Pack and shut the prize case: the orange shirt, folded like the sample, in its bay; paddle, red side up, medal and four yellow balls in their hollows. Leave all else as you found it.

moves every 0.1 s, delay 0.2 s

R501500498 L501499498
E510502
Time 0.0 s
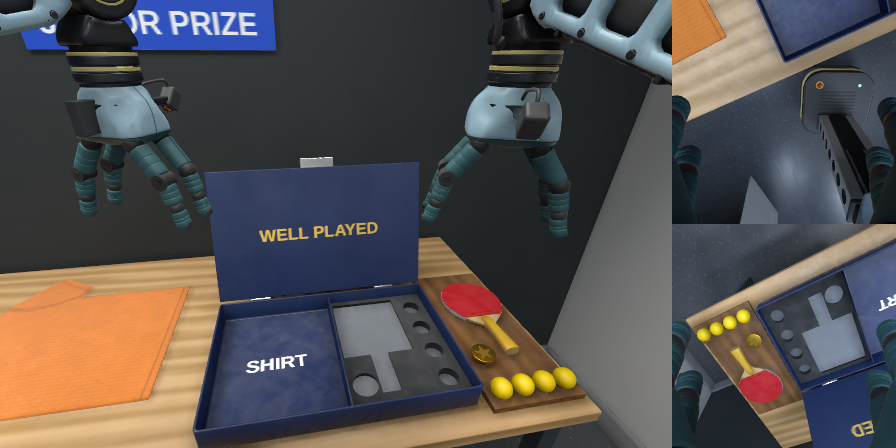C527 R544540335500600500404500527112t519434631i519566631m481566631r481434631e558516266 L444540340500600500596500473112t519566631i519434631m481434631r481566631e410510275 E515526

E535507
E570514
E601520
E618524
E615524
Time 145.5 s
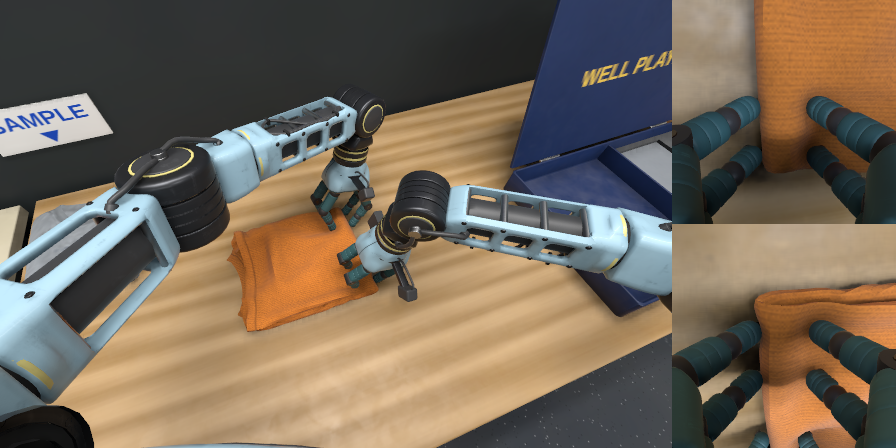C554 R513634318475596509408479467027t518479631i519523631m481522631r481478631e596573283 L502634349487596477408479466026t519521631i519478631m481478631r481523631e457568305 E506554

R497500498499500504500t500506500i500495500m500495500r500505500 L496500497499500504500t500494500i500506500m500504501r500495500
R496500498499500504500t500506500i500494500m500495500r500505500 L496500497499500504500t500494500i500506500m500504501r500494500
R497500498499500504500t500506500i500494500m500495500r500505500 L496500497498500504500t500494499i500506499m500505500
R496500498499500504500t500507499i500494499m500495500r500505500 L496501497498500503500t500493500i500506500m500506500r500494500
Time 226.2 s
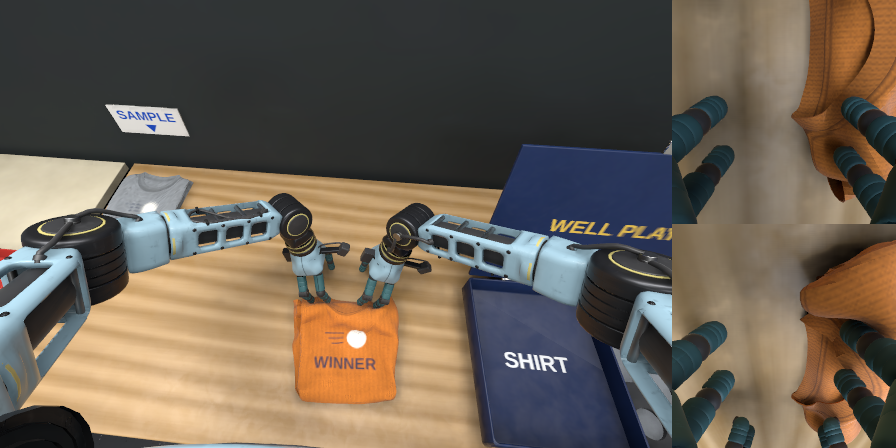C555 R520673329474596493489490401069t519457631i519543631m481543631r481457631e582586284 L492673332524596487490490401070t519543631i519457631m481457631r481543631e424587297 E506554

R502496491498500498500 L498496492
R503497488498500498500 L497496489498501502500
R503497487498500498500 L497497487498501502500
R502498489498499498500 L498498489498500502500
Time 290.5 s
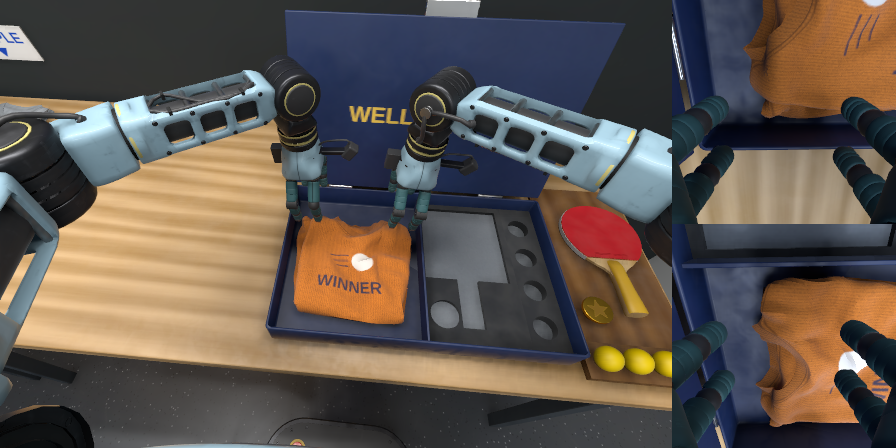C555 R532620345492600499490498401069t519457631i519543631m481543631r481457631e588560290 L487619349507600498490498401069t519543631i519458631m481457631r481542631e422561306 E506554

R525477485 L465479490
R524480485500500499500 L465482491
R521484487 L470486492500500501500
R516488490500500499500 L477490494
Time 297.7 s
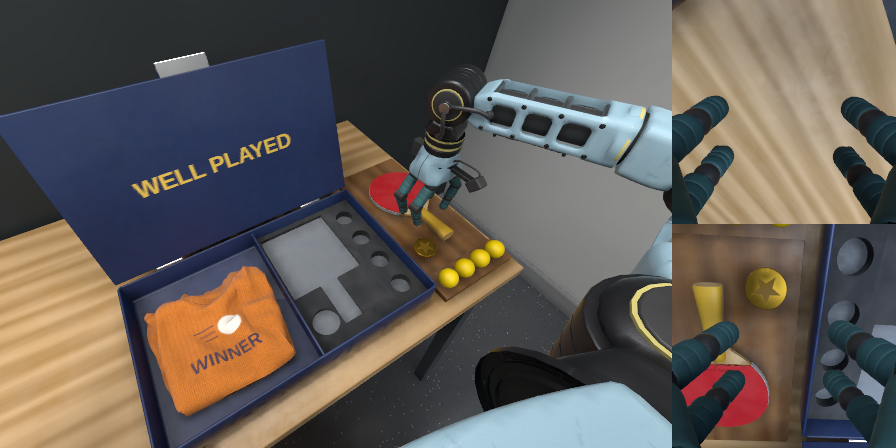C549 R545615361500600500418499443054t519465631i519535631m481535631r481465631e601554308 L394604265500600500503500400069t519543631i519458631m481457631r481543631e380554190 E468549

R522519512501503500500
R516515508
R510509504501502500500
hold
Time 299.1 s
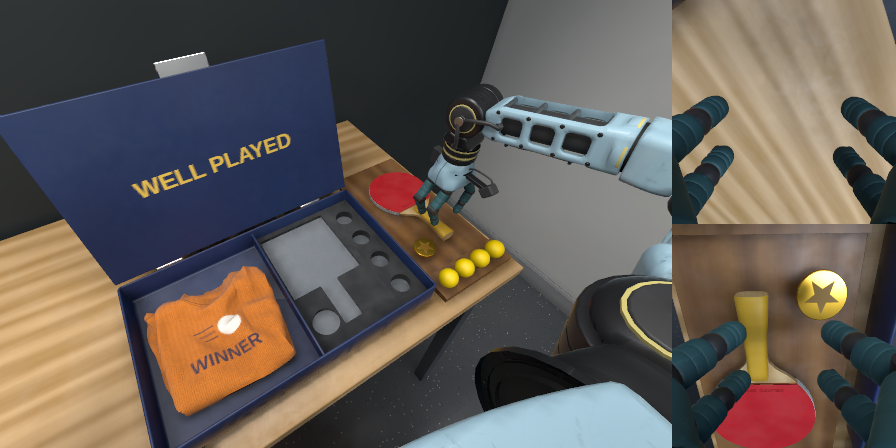C549 R555624368500600500415500448044t519470631i519530631m481530631r481469631e601555308 L394604265500600500503500400069t519543631i519458631m481457631r481543631e380554190 E468549

R506514515i500503501r500497501
R505515514
R504515511
R503516508
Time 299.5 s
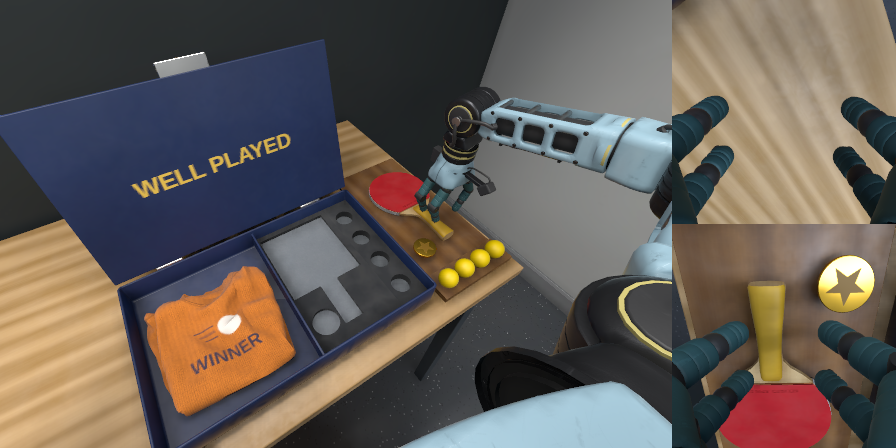C549 R557629374500600500415499447042t519471631i519529631m481529631r481471631e598557311 L394604265500600500503500400069t519543631i519458631m481457631r481543631e380554190 E468549

R502516506
R501518504e493502508
R501519502
R500519502
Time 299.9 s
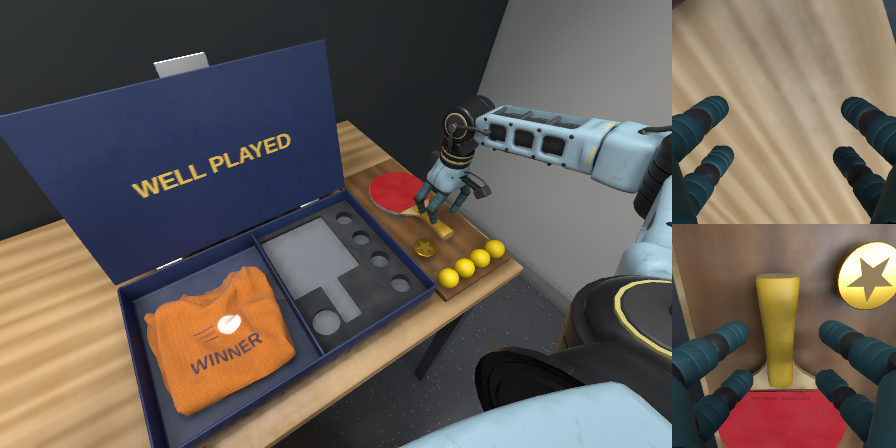C549 R558635376500600500415500447042t519470631i519529631m481530631r481470631e596558313 L394604265500600500503500400069t519543631i519458631m481457631r481543631e380554190 E468549

R500519501
R500518501
R500516500
R501512499
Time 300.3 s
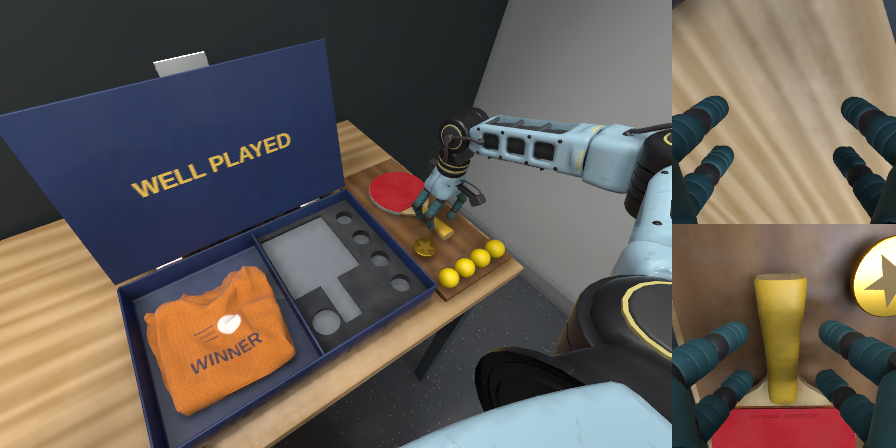C549 R557641377500600500415500448042t519470631i519529631m481530631r481470631e594559315 L394604265500600500503500400069t519543631i519458631m481457631r481543631e380554190 E468549

R501507499
hold
hold
hold
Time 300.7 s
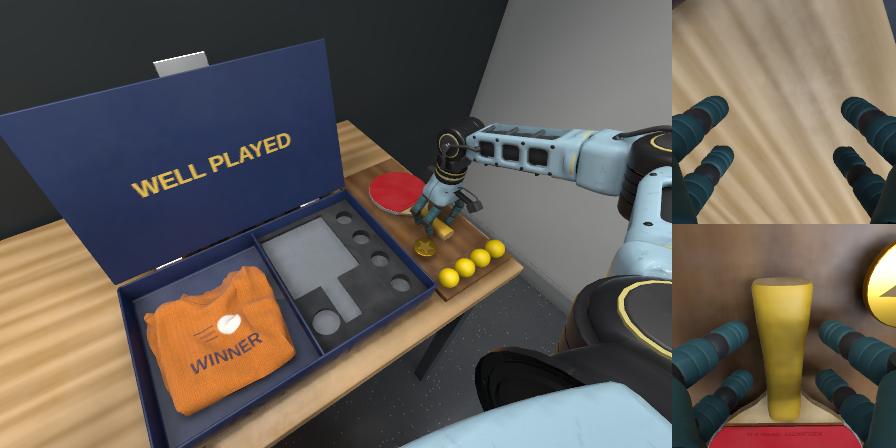C549 R558644377500600500415500448042t519470631i519529631m481530631r481470631e593560316 L394604265500600500503500400069t519543631i519458631m481457631r481543631e380554190 E468549

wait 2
Rt500505500i500495500m500496500r500505500
hold
Rt500505500m500496500r500505500
Rt500505500i500495500m500496500r500505500
Rt500504500m500496500r500505500
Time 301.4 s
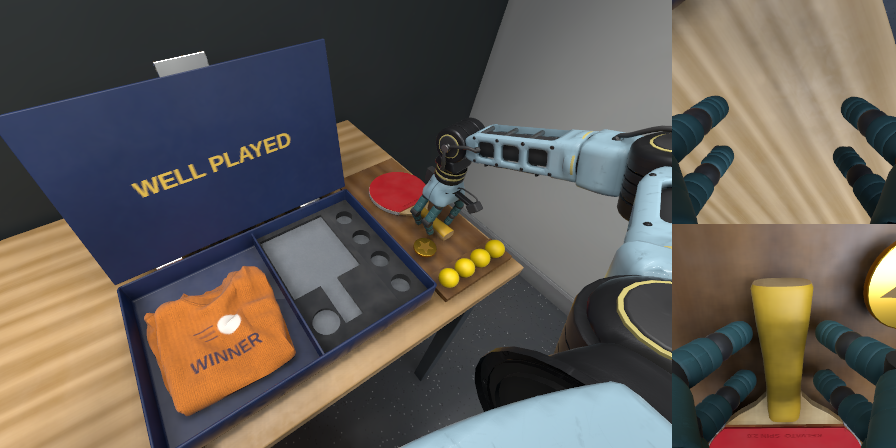C549 R558644377500600500415500448036t519474631i519526631m481527631r481474631e593560316 L394604265500600500503500400069t519543631i519458631m481457631r481543631e380554190 E468549

Rt500504500i500496500m500496500r500505500
Rt500499500i500496500m500496500r500505500
Rt500499500i500501500m500496500r500505500
Ri500501500m500496500r500505500
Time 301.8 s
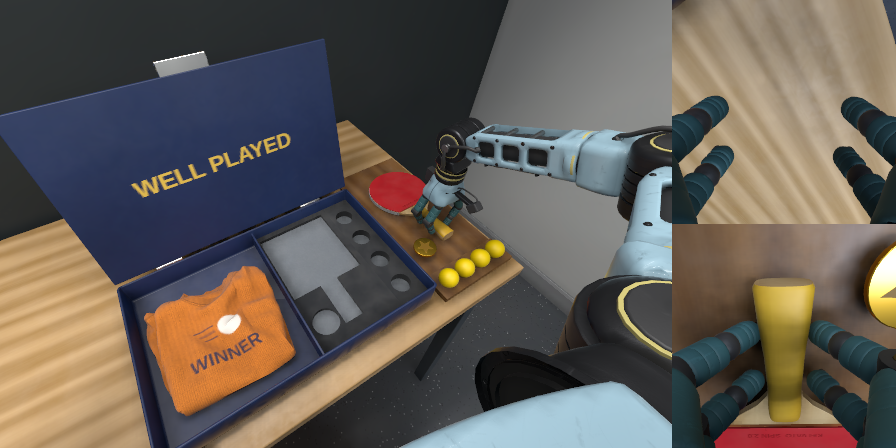C549 R558644377500600500415500448028t519478631i519522631m481523631r481479631e593560316 L394604265500600500503500400069t519543631i519458631m481457631r481543631e380554190 E468549

Rm500496501r500500499
Rt500501500i500498500m500500501r500502499
Rt500512497i500481494m500484494r500519493
Rt500523491i500466484m500468483r500535482
Rt500529485i500458473m500459472r500543471
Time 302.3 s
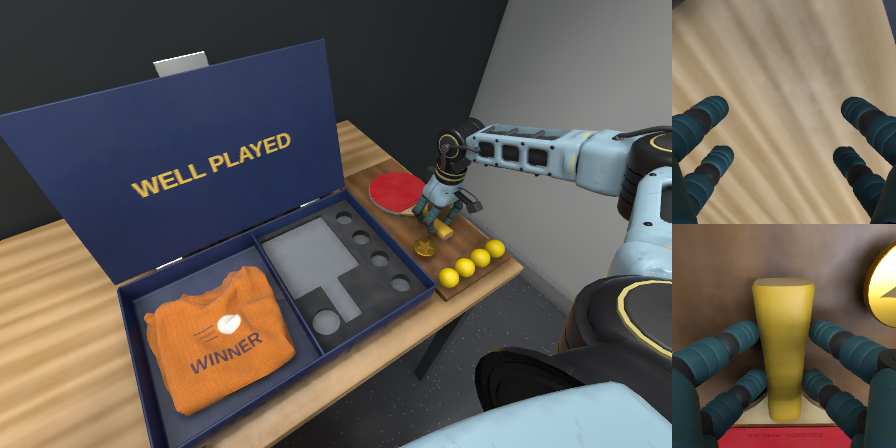C549 R558644377500600500415500448028t519478631i519522631m481519632r481481631e593560316 L394604265500600500503500400069t519543631i519458631m481457631r481543631e380554190 E468549

Rt500527486m500460473
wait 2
R500496499
R500492499
R500485498
R501481498
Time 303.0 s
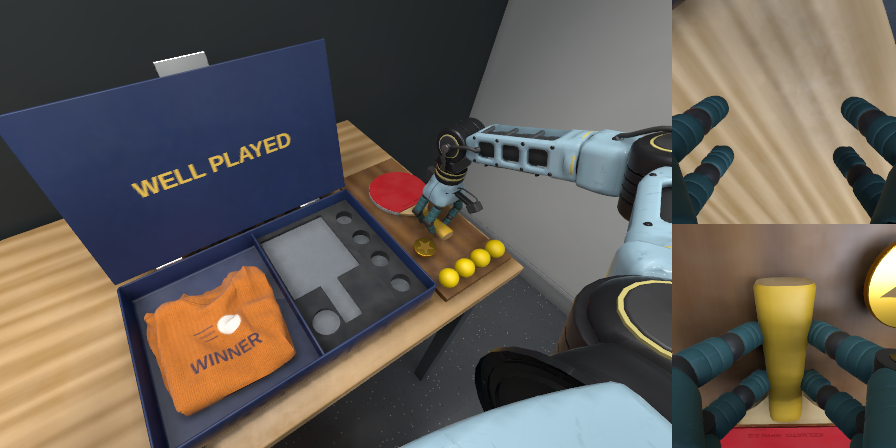C549 R558644377500600500415500448023t519481630i519520631m481518631r481484631e593560316 L394604265500600500503500400069t519543631i519458631m481457631r481543631e380554190 E468549

R502478497
R502476496
R502477495
R502478493
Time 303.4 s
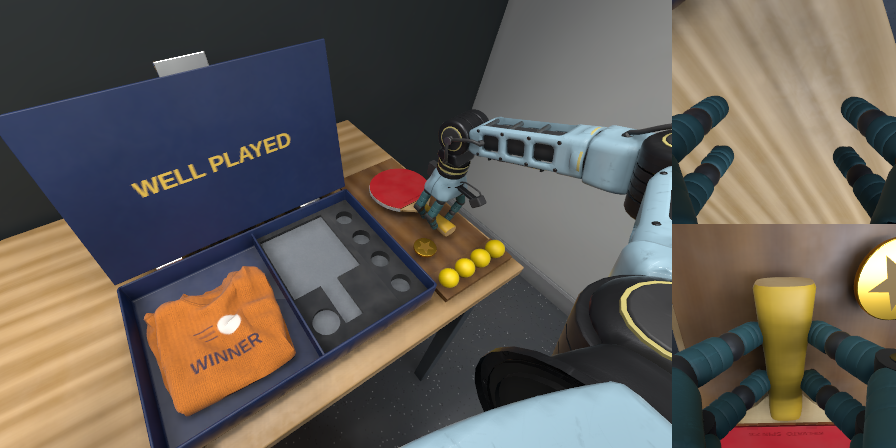C549 R558639377500600500415500448023t518481630i519520631m481518631r481484631e594559314 L394604265500600500503500400069t519543631i519458631m481457631r481543631e380554190 E468549

R503479490
R504479487
R504480485
R505481484
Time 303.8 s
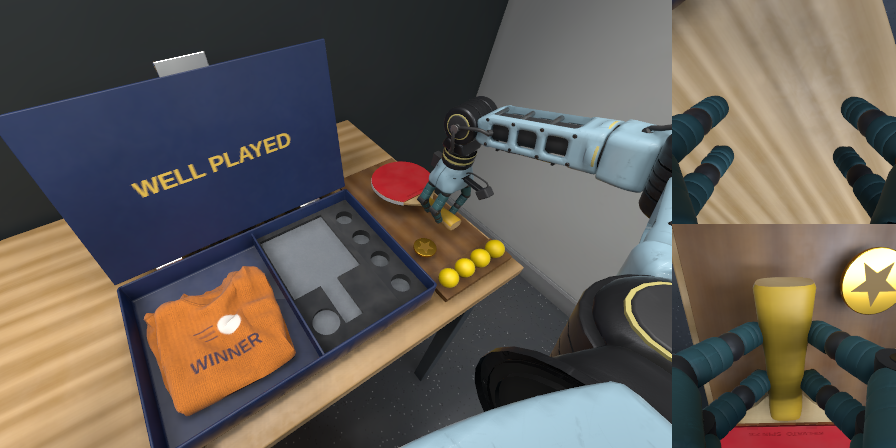C549 R559632375500600500415500448023t518481630i519520631m481518631r481484631e598556311 L394604265500600500503500400069t519543631i519458631m481457631r481543631e380554190 E468549

R504485485
R503488488
R502493492
hold
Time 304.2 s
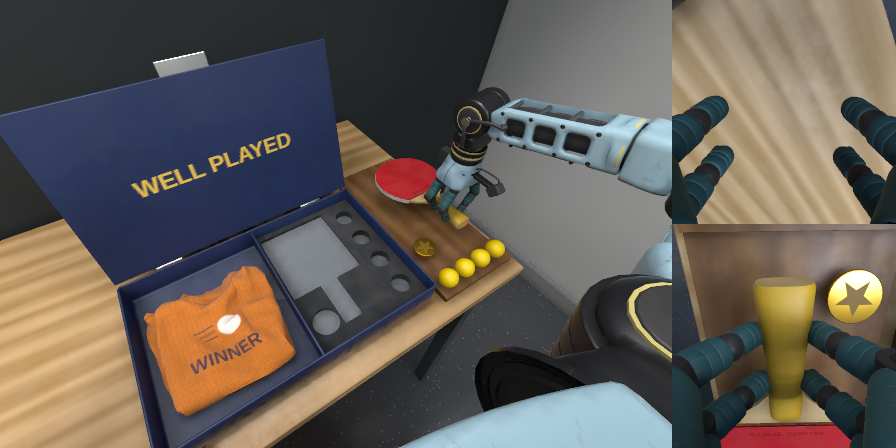C549 R560626370500600500415500447023t518481630i519520631m481518631r481484631e601555307 L394604265500600500503500400069t519543631i519458631m481457631r481543631e380554190 E468549

hold
hold
R497498496
R493498494
R488498491
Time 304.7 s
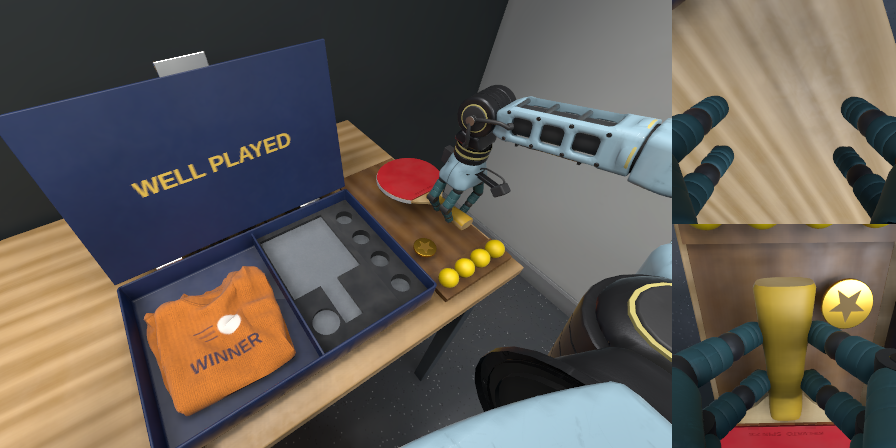C549 R560625369500600500415500447023t518481630i519520631m481518631r481484631e602555306 L394604265500600500503500400069t519543631i519458631m481457631r481543631e380554190 E468549

R483498488
R478498484
R473498481
R469498479
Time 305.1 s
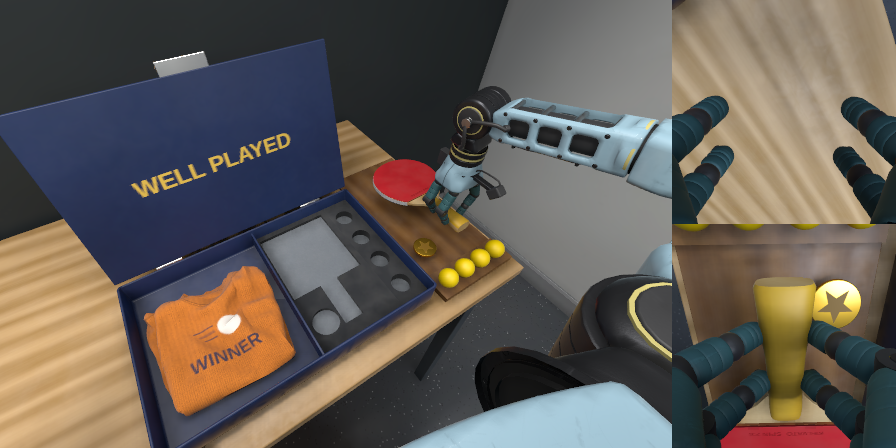C549 R556625366500600500415500448023t518481630i519520631m481518631r481484631e602555307 L394604265500600500503500400069t519543631i519458631m481457631r481543631e380554190 E468549

R466498477
R465498476
R465498476
R465499476
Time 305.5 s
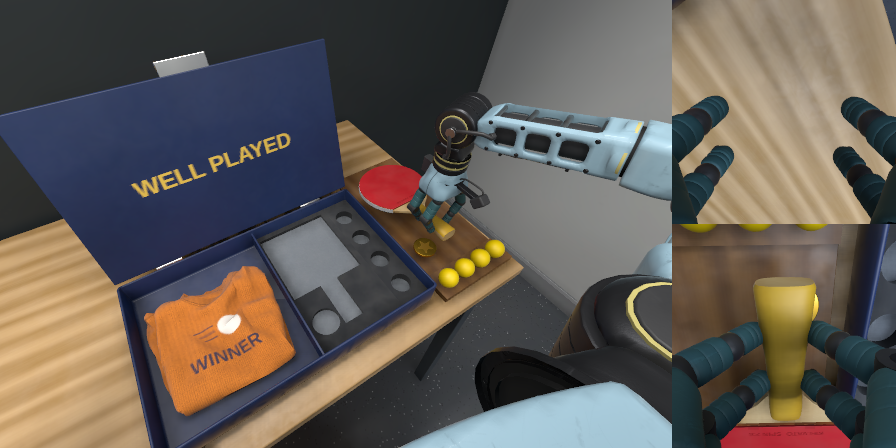C549 R547625360501600500415500448023t518481630i519520631m481518631r481484631e601555308 L394604265500600500503500400069t519543631i519458631m481457631r481543631e380554190 E468549

R464499475
R464499475
R464499475
R463499475e484501516
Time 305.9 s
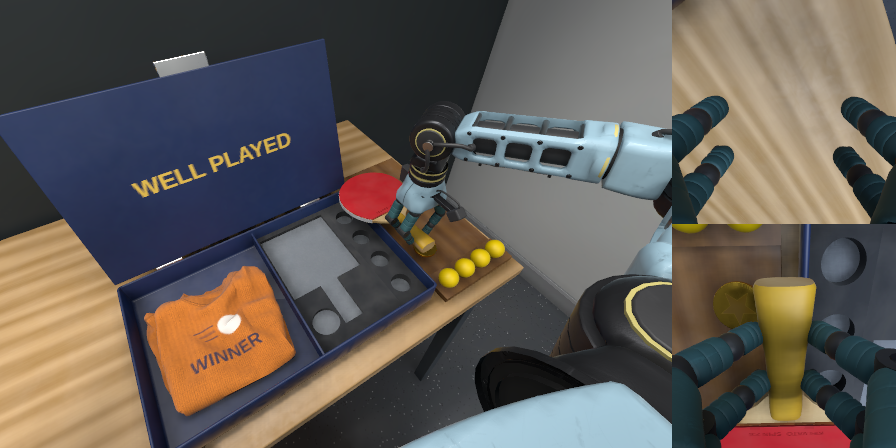C549 R537625354501600500415501448023t518481630i519520631m481518631r481484631e598556311 L394604265500600500503500400069t519543631i519458631m481457631r481543631e380554190 E468549

R461499474
R459500473
R459500473
R460501474t500525488r500541471
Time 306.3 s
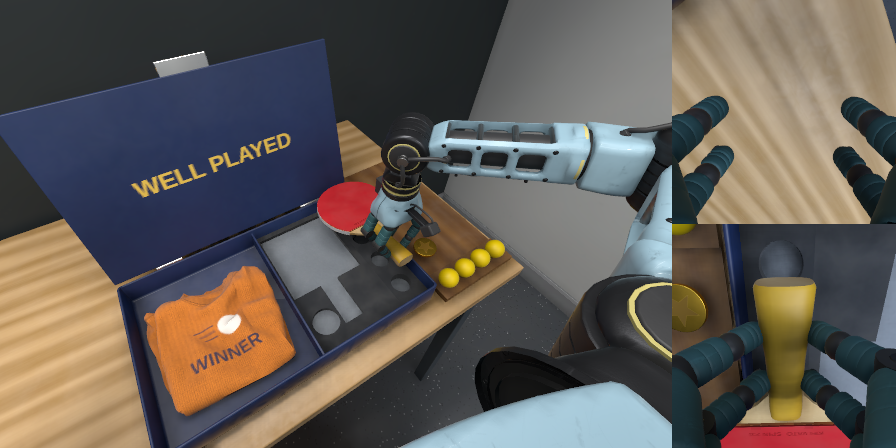C549 R523625345501600500415501448023t518481630i519520631m481518631r481484631e592557317 L394604265500600500503500400069t519543631i519458631m481457631r481543631e380554190 E468549

R463501475
R467502477
R472504480
R478509485
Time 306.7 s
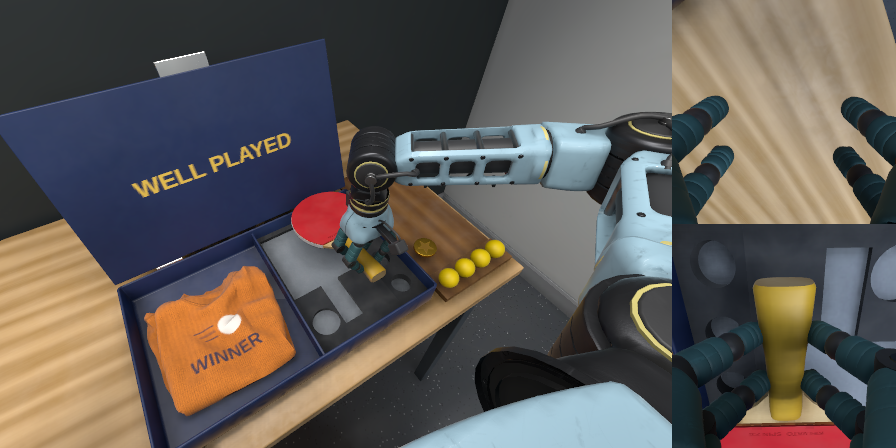C549 R510625337501600500415501448023t518481630i519520631m481518631r481484631e583559323 L394604265500600500503500400069t519543631i519458631m481457631r481543631e380554190 E468549

R483514488
R488520492
R492523494e489507504
R495522496e492505503
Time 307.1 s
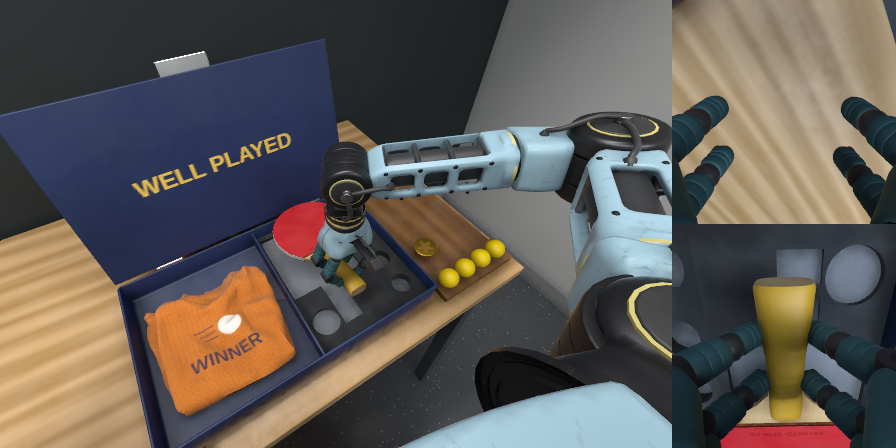C549 R503629332501600500415501448023t518481630i519520631m481518631r481484631e577561326 L394604265500600500503500400069t519543631i519458631m481457631r481543631e380554190 E468549

R498518497
R499511498
hold
hold
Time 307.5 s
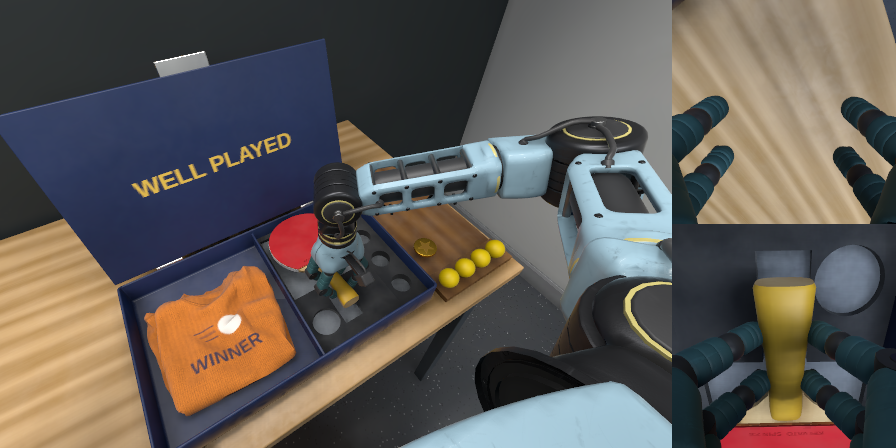C549 R501635331501600500415500447023t518481630i519520631m481518631r481484631e575563326 L394604265500600500503500400069t519543631i519458631m481457631r481543631e380554190 E468549

hold
hold
R501501499
R502502499
R503504499
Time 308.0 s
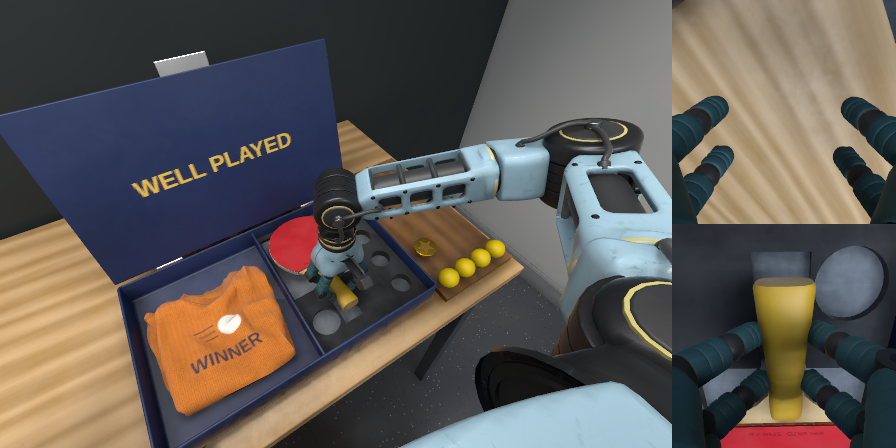C549 R501637331500600500415500447023t518481630i519520631m481518631r481484631e575563327 L394604265500600500503500400069t519543631i519458631m481457631r481543631e380554190 E468549

R503506500
R503507500
R502508499
R501508499
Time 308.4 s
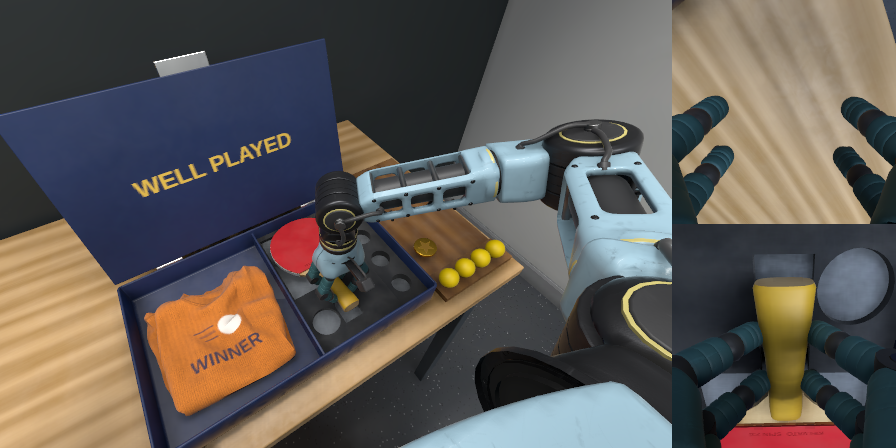C549 R502639331500600500415500447023t518481630i519520631m481518631r481484631e575564326 L394604265500600500503500400069t519543631i519458631m481457631r481543631e380554190 E468549

R500507499
R500506499
R501505499
hold
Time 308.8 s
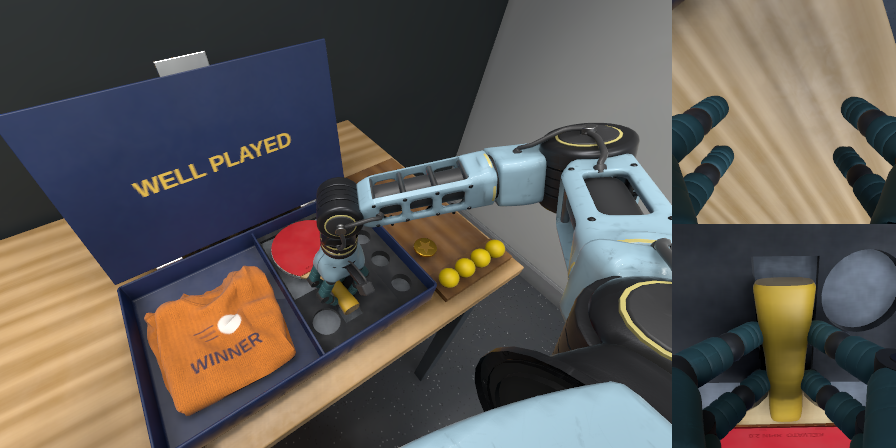C549 R502641331500600500415500448022t518481630i519520631m481518631r481484631e575565326 L394604265500600500503500400069t519543631i519458631m481457631r481543631e380554190 E468549

hold
hold
R500500500
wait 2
Rt500513495i500476490m500478490r500524488
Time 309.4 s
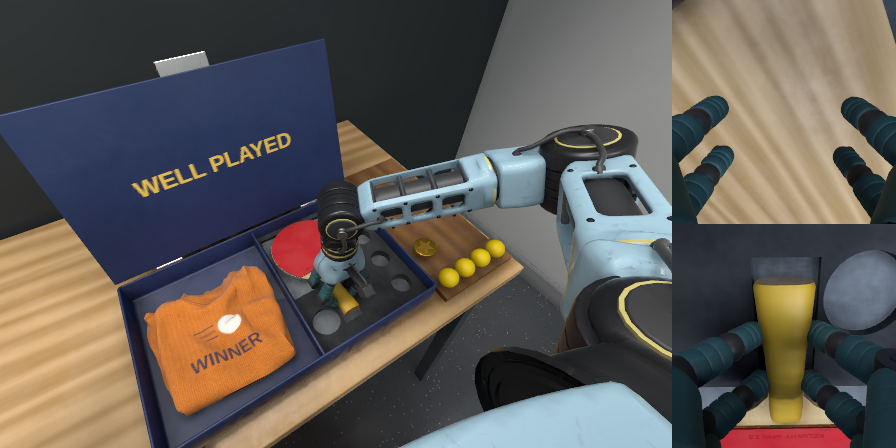C549 R502642331500600501415500448022t518481630i519520631m481518631r481484631e575565326 L394604265500600500503500400069t519543631i519458631m481457631r481543631e380554190 E468549

Rt500499500i500500499m500501500r500501500
Rt500498500i500502500m500502500r500498500
Rt500496500i500504500m500504500r500496500
Rt500490500i500510500m500511500r500486500
R501501499t500487501i500513500m500516500r500481500
Rt500491501i500509500m500517500r500481499
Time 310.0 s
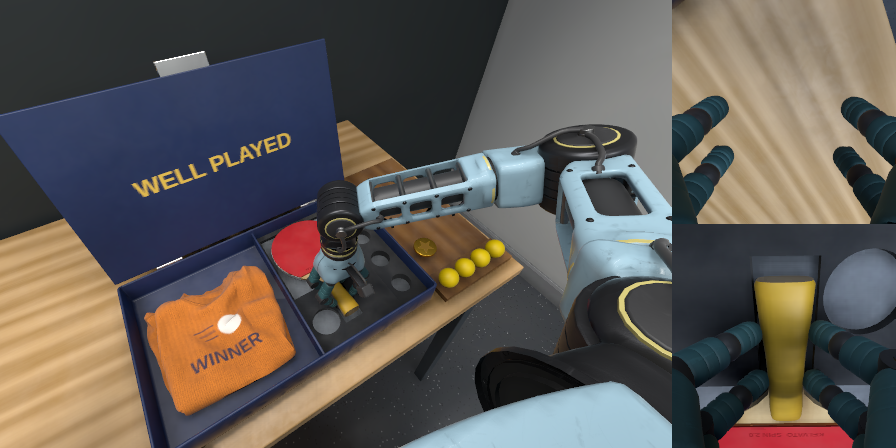C549 R502642331500600500415500448028t518479630i519523631m481521631r481482631e575565326 L394604265500600500503500400069t519543631i519458631m481457631r481543631e380554190 E468549

Ri500504500m500513499r500485499
R501500499t500498500m500509499r500493499
Rm500499500r500502500
Rm500495500r500506500
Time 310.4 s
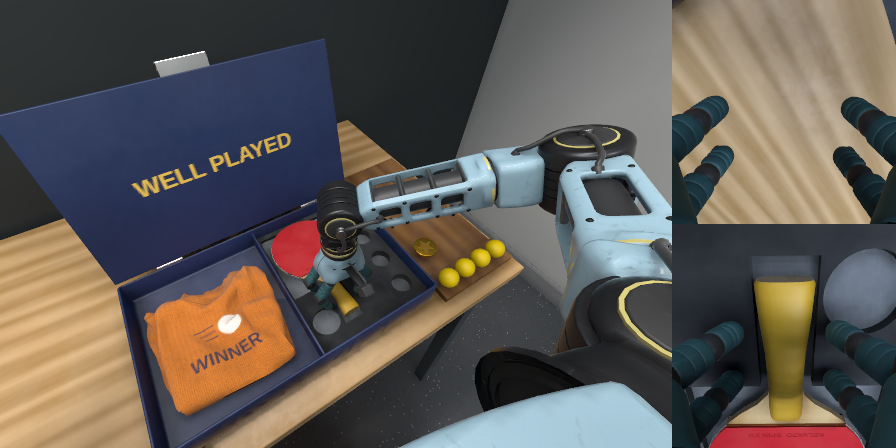C549 R502642331500600500415500447050t518467631i519534631m481539631r481461630e575565326 L394604265500600500503500400069t519543631i519458631m481457631r481543631e380554190 E468549

Rt500498500m500494501r500505501
hold
hold
R501495499t500500501r500501500
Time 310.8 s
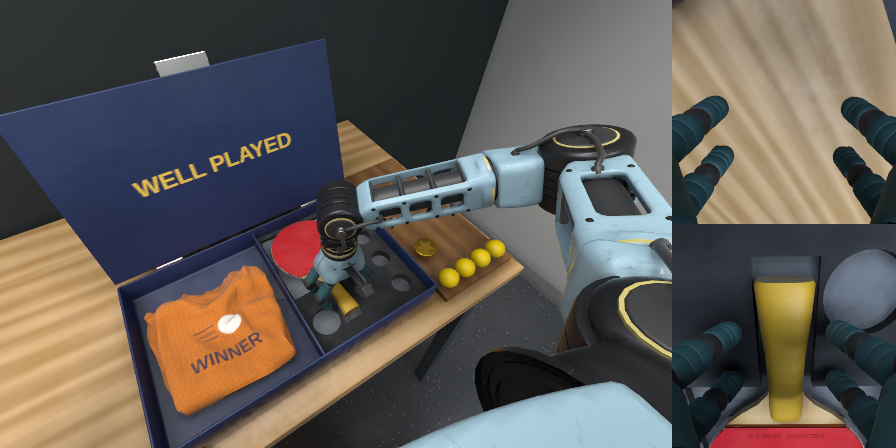C549 R502642331500600500415500448052t518465631i519534631m481535631r481465631e575565326 L394604265500600500503500400069t519543631i519458631m481457631r481543631e380554190 E468549

R501490499t500501500
R501482500
R501477500
R501474500500498500500
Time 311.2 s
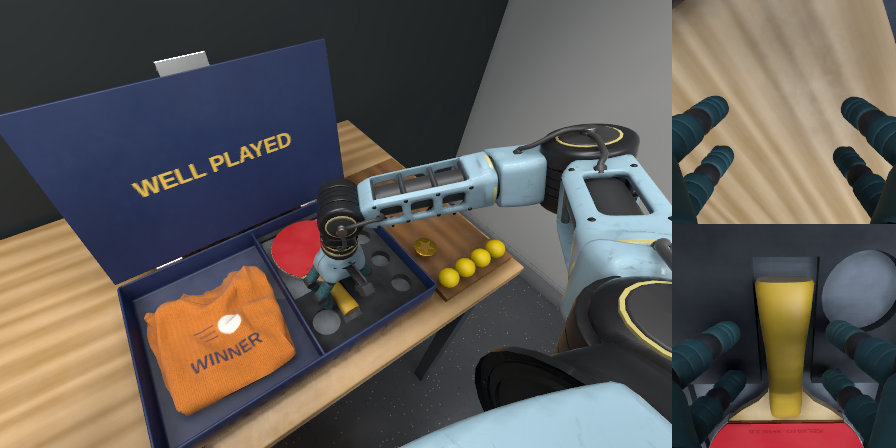C549 R502640331500600500415500447052t518466631i519534631m481534631r481466631e576564326 L394604265500600500503500400069t519543631i519458631m481457631r481543631e380554190 E468549

R502474500500496500500
R505474502500491500500
R509475504500487500500
R515476507500484500500
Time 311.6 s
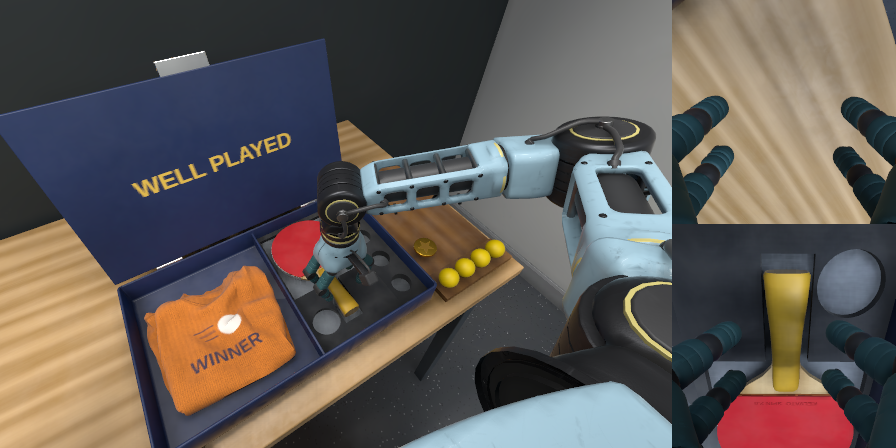C549 R502632331500600500417500444051t518466631i519534631m481534631r481466631e577562326 L394604265500600500503500400069t519543631i519458631m481457631r481543631e380554190 E468549

R520478510500482500500
R523482512500481499500
R523487513500481499500
R523493512500481499500
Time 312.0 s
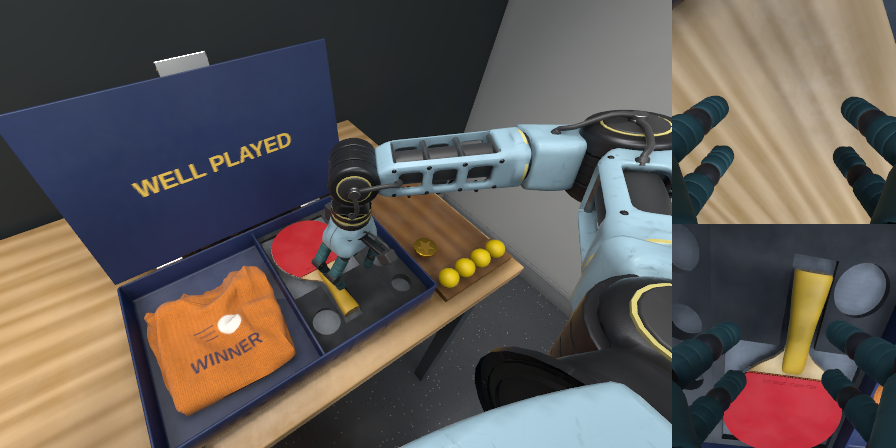C549 R508624334499600500429500429051t518466631i519534631m481534631r481466631e583559323 L394604265500600500503500400069t519543631i519458631m481457631r481543631e380554190 E468549

R521497511500481500500
R521499511500481500500
R520499510500481500500
R521499510500481499500
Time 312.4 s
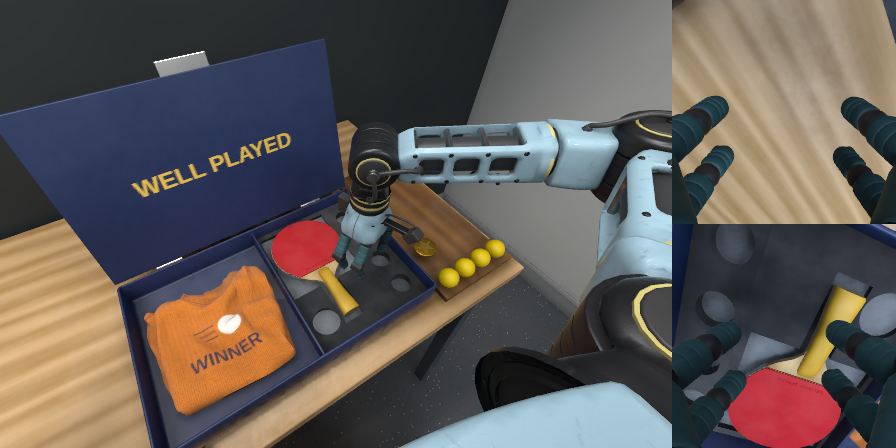C549 R514623338500600500446500416051t518466631i519534631m481534631r481466631e588557320 L394604265500600500503500400069t519543631i519458631m481457631r481543631e380554190 E468549

R520499510500480499500
R520500511500480499500
R520500511500481500500
R520500511500481500500
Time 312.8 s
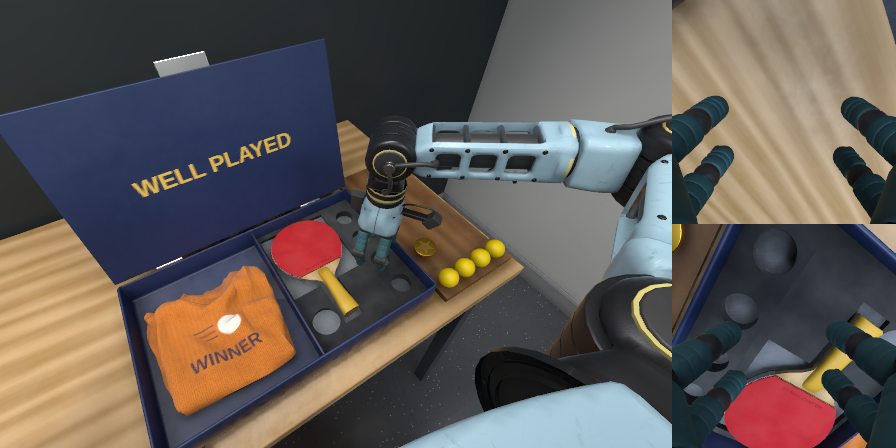C549 R521622342500600500466500406051t518466631i519534631m481534631r481466631e592557317 L394604265500600500503500400069t519543631i519458631m481457631r481543631e380554190 E468549

R521499510500481500500
R520499510501481500500
R521499511501481500500
R520500511501481500500
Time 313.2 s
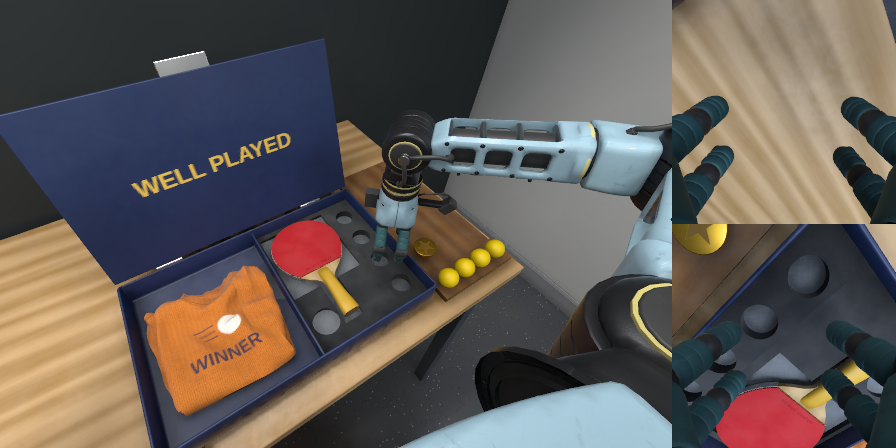C549 R526623345500600499484499401051t518466631i519534631m481534631r481466631e595556314 L394604265500600500503500400069t519543631i519458631m481457631r481543631e380554190 E468549

R521500511500480500500
R521500511500480499500
R521499511500481499500
R521499511500481500500
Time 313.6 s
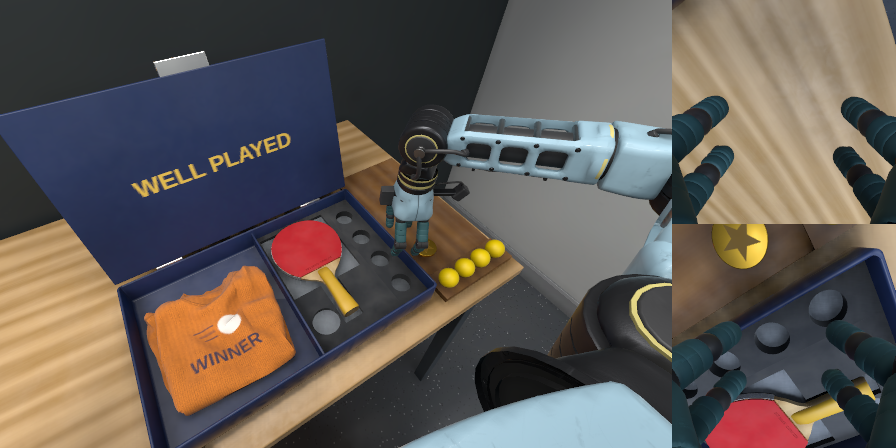C549 R533623349500600500506500400051t518466631i519534631m481534631r481466631e598555311 L394604265500600500503500400069t519543631i519458631m481457631r481543631e380554190 E468549

R521499511500481500500
R521499511501481500500
R521501511501482500500
R519506510501484500500
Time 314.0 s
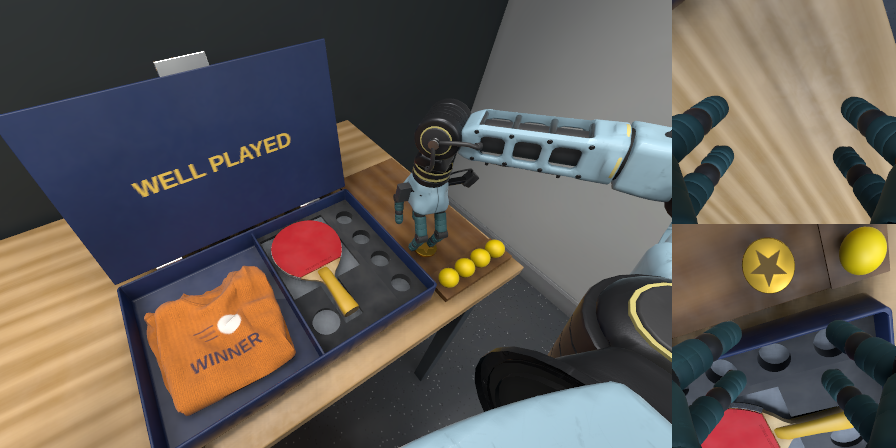C549 R540622353500600499530499405051t518466631i519534631m481534631r481466631e601555308 L394604265500600500503500400069t519543631i519458631m481457631r481543631e380554190 E468549

R517512509500486500500
R515518508500488499500
R513522507500490499500
R511522505501492499500
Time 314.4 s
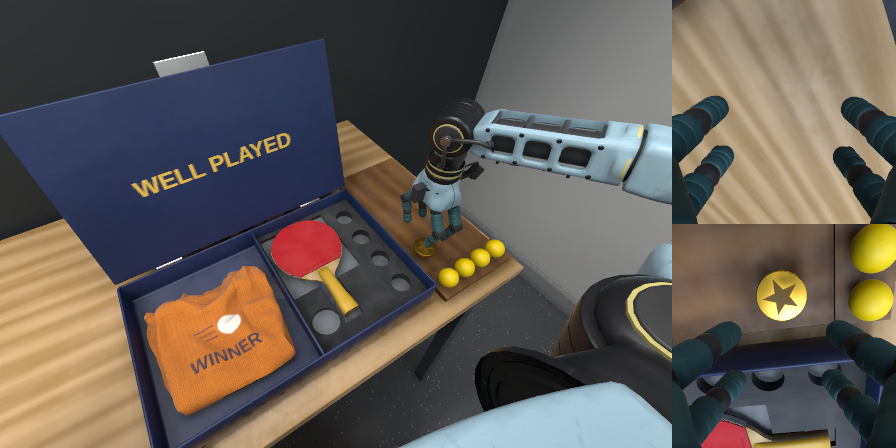C549 R546626356500600499546500411051t518466631i519534631m481534631r481466631e602555307 L394604265500600500503500400069t519543631i519458631m481457631r481543631e380554190 E468549

R508518503501494500500
R506511501
R503505500
hold
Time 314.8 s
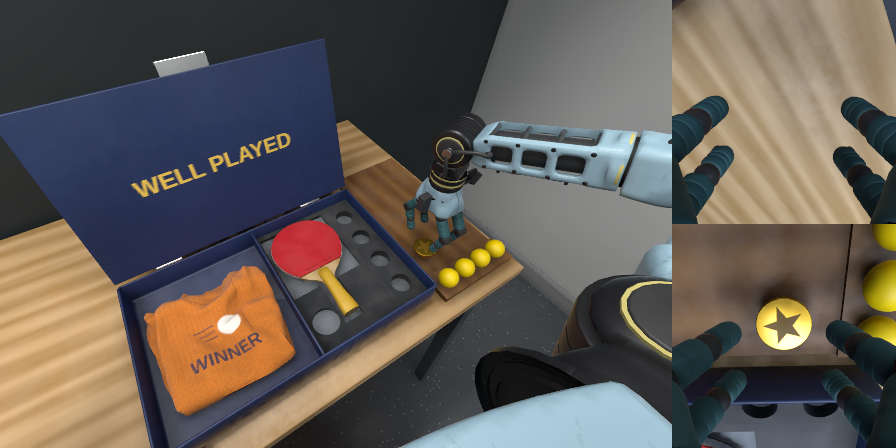C549 R549632358500600500552499415051t518466631i519534631m481534631r481466631e602555307 L394604265500600500503500400069t519543631i519458631m481457631r481543631e380554190 E468549

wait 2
R500502499
R500505499
R500509499
R500512499
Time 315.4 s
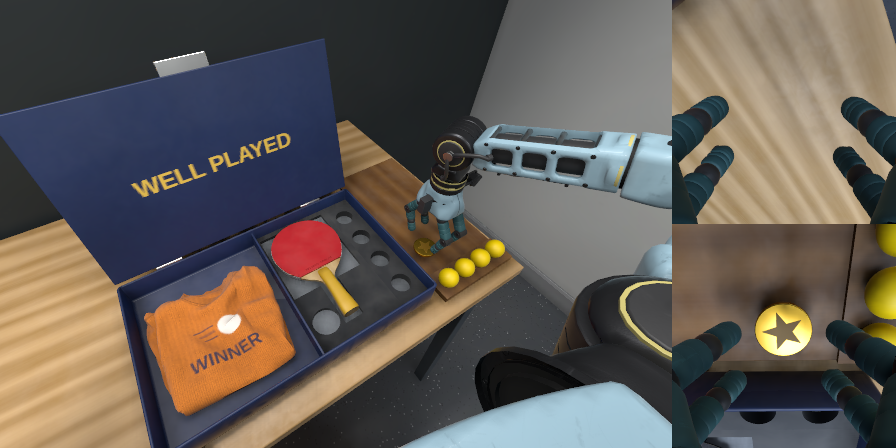C549 R549633358500600500553500415051t518466631i519534631m481534631r481466631e602556307 L394604265500600500503500400069t519543631i519458631m481457631r481543631e380554190 E468549

R500514499
R501515499
R501515499
R501515499
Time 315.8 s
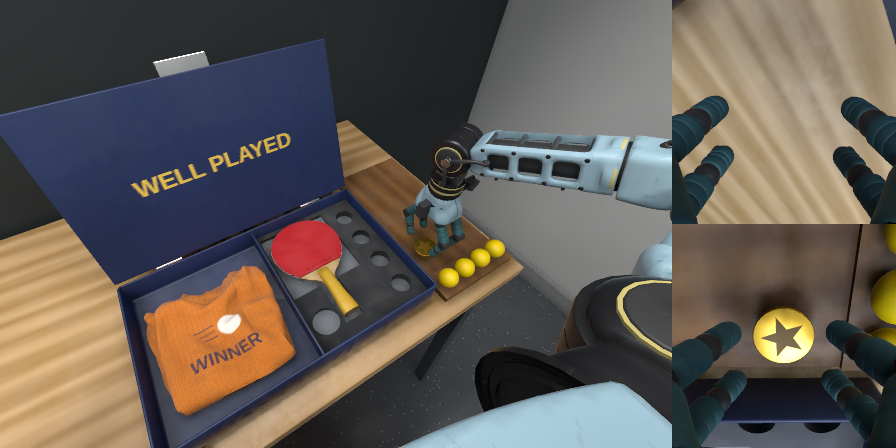C549 R549637358500600500553500415051t518466631i519534631m481534631r481466631e601556308 L394604265500600500503500400069t519543631i519458631m481457631r481543631e380554190 E468549

R500513499
R500510499
R500506499
hold
